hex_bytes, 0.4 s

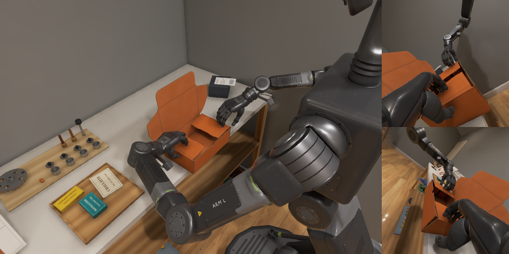R 134 738 891, -35 93 -13, -82 -37 -44, 51, tips 15 14 125, 21 78 125, 4 81 125, -12 81 122, -27 82 109. L -74 736 734, 30 87 38, -54 49 -69, 45, tips 15 -19 124, 21 -78 126, 4 -79 125, -12 -80 122, -28 -82 110. Base. Camera 1639, -3 64 76, 100 5 0

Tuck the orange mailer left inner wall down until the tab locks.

7FB7FA801800800800A0A8008008008058108017FF7F37FF8008008008008008007FA8568BB4A380880B8CB7FA7BF7FA80082C80080080080080184B7FB80283E8018008007FD
